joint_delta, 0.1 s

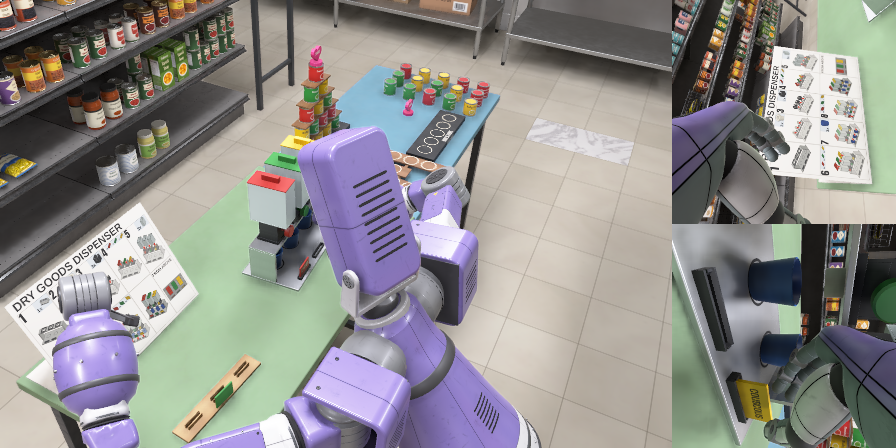R joints 111 82 -118 92 0 -40 48, 502 -604 62, 14 -78 -61, 98 18 1, 28, tips 15 24 124, 24 67 126, 7 67 125, -10 40 62. L joints 120 56 -60 97 82 -78 -22, 589 243 366, 34 24 -91, -58 82 0, 68, tips 15 -5 125, 24 -88 125, 7 -88 125, -10 -40 66. Torso joints 386. Base. Camera -162 720 1248, 34 -70 -63, -89 -46 3

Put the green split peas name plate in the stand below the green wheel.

R517538511539510524455501t500500500i500501500m500501500r500500504 L500500500500500500500501t500500500i500500500m500500500r500500499 B500500500
